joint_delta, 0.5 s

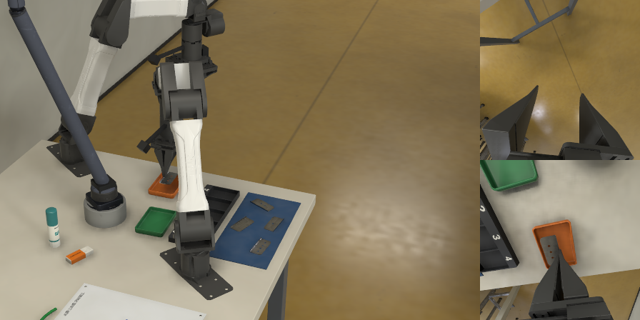R joints 65 29 85 66 89 29, 188 35 44, -2 1 -100, -59 81 1, 0. L joints 1 25 73 82 92 -1, 397 298 125, -1 3 -100, 3 100 3, 75. Camera -716 -1472 1087, 52 69 -50, 81 -59 3

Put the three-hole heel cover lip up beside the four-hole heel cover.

R497484505506500498500
